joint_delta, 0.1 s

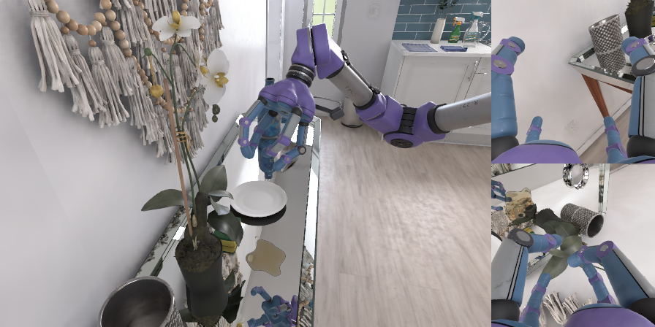R joints 25 47 115 115 -114 50, 586 -296 1138, 41 50 -77, 83 16 54, 60, tips 0 -39 178, 1 0 161, 0 40 179, -80 0 179. L joints -5 35 86 141 -49 25, 640 337 906, 77 -63 -7, -58 -74 35, 195, tips 0 110 179, 110 0 179, 0 -110 179, -110 0 179. Camera 584 248 1466, 7 -84 -54, -100 -6 -3

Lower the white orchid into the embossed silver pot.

R496478524448548576499t500499501i491500492m500500500r500500500 L500500500501499500500
